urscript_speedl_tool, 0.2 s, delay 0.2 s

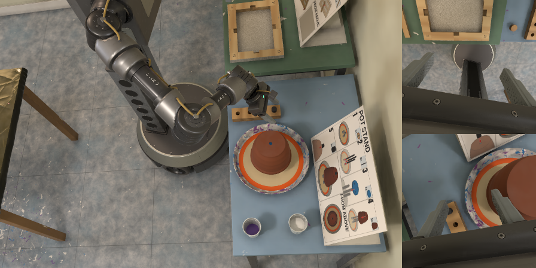R 53 1347 676, 51 85 -11, -21 0 -98, 71. L -70 1135 1091, 0 100 0, -21 0 -98, 110. Camera 1549, -14 90 40, 99 16 0

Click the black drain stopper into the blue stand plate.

speedl(in_tool([-0.085, -0.132, 0.151, 0.17, -0.05, -0.30]), a=5) # right
rq_move(136) # right
speedl(in_tool([0.000, 0.000, 0.000, 0.00, 0.00, 0.00]), a=5) # left
rq_move(0) # left
